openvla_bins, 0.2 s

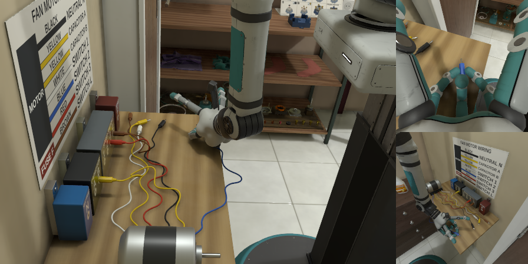R 10 -10 1035, -35 5 94, 67 71 21, 86, tips 0 -119 127, 112 -36 129, 8 11 145, 12 -17 93, -11 -3 144. Base. Camera 556, 7 -84 -53

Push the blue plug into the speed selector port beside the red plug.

128 128 128 128 128 128 134 128 128 128 128 128 128 128 128 128 128 128 128 128 128 129 128 128 128
